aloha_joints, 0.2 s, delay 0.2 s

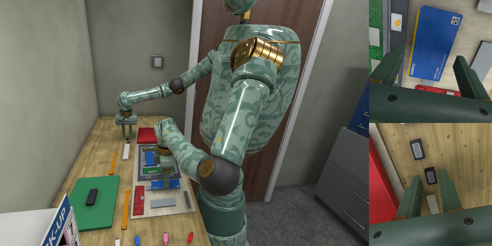R joints 49 10 -45 45 67 -96 -52, 541 -185 28, 0 0 -100, 97 23 0, 24. L joints 22 42 -61 119 73 -110 -70, 278 181 46, 0 0 -100, -20 98 0, 68. Torso joints 474. Base. Camera 215 784 549, 1 -92 -40, -100 -3 6
[0.387, 0.728, -1.063, 2.077, 1.269, -1.921, -1.215, 0.61, 0.857, 0.176, -0.790, 0.789, 1.169, -1.675, -0.907, 0.22, 0.474, 0.000, 0.000, 0.000]

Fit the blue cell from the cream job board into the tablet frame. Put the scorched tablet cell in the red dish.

[0.386, 0.728, -1.062, 2.076, 1.269, -1.921, -1.215, 0.61, 0.691, 0.242, -0.801, 1.259, 1.247, -1.956, -0.531, 0.56, 0.474, 0.000, 0.000, 0.000]
